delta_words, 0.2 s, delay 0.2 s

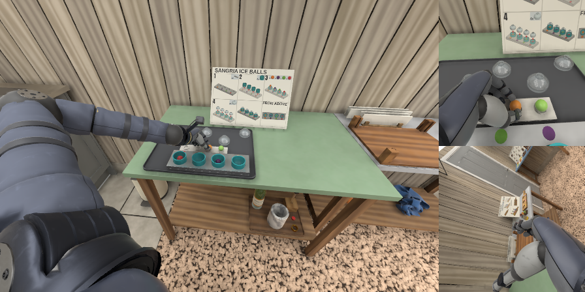R 502 20 23, 13 -7 99, 95 29 -10, 96, tips 15 -12 123, 21 106 124, 4 106 125, -13 107 122, -28 104 102. L -51 480 561, 57 82 8, 14 0 -99, 7, tips 15 -32 125, 15 -64 125, 6 -44 74, -10 -40 66, -22 -39 59. Base. Head 34 41. Camera 515, 0 65 76, 100 0 0

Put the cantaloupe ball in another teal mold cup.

R right 0 tipaway 0t500500500i500500500r500500500 L right 1 up 11 tipaway 0 close 7t501490496i501509497m500500495r500500495l502500495 B500500500
